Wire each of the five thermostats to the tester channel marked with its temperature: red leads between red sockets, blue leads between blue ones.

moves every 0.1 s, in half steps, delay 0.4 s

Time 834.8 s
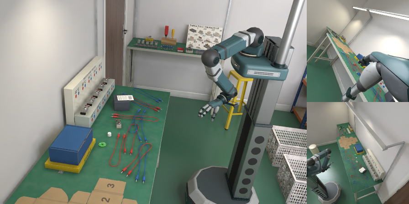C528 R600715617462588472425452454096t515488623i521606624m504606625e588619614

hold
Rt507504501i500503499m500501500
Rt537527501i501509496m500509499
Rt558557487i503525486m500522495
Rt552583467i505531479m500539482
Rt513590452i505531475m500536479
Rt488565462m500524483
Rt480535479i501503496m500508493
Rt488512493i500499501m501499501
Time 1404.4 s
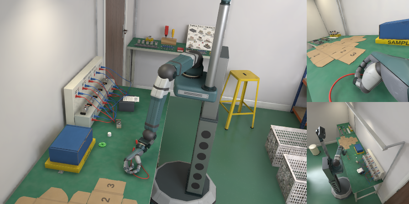C528 R494753525517564425402503481000t517542607i519554609m506545563e530639599

Rt500490500i499508500m500500506
Rm500500504
Rm500500504
hold
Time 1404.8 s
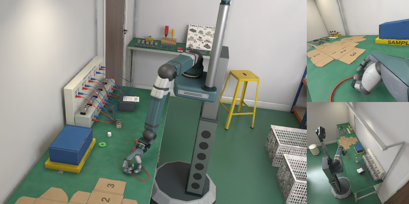C528 R494753525517564425402503481007t517532607i518563608m506544569e530639599

hold
hold
hold
R499482503t500502499i500498499
R500464504t501505498i501495498m500500498
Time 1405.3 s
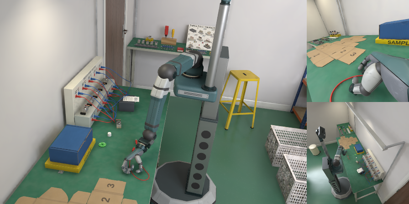C528 R494753525517564425402503481016t517525607i517568608m506544574e530639599

R501448516503500501500t500503499i500498499m500500499
R499446533t501506499i501495499m500500497
R495446560507502503500t500500501i500499500m500500501
R492452585512502504500t500504499i501495499m500500499
R487460609519502507500t500497501i500502502m500500502
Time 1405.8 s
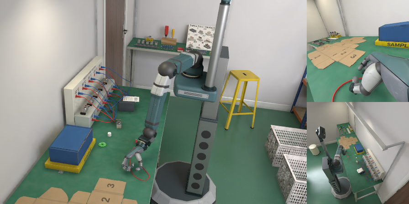C528 R494750525517564425402503481013t517527606i517567607m506544574e530636599

R486470622523502507500
R485490620520504506500
R487512604517506504500i499502500
R493540565
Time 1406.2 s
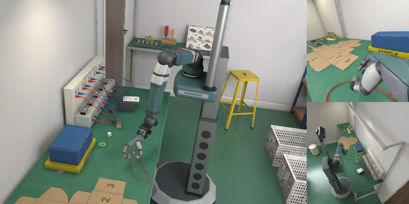C528 R493738540514569429402501483007t518531605i518562606m506544573e528621603

R495552526
R499542506
hold
R499502503
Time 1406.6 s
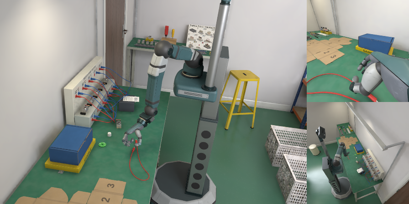C528 R490738563509578438401500486012t518528606i518566608m506544574e523611611

hold
hold
hold
R503514517502502499500
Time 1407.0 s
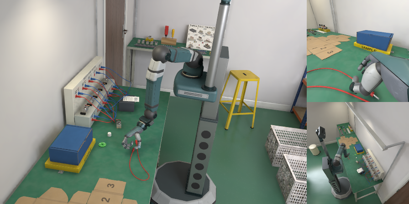C528 R490744564508578439401500486012t518528606i517566608m506544574e521618611

R508528532
R511538540500504500500
R509538537498504501500
R504538526
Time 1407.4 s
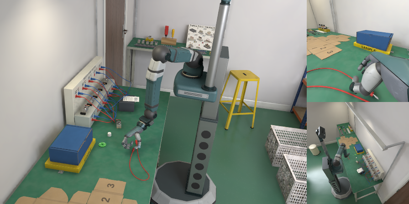C528 R490745564508579439401500486012t518528606i517566608m506544574e521618611

R501532513500502500500
R500520504
hold
Rt499500500
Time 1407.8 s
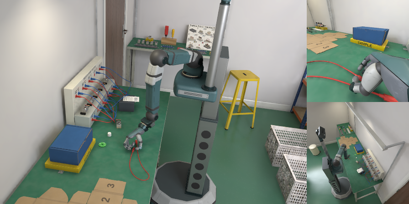C528 R492752572507579439401500489012t518528606i517566608m506544574e518624611

hold
hold
Rt499501501i500499501
Rt499505500i500495500
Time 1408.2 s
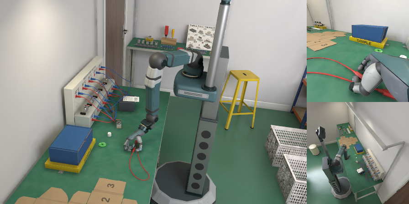C528 R492755573506579439401500489012t518528606i517566607m506544574e517628611

hold
hold
Rt499499500i501495501
hold
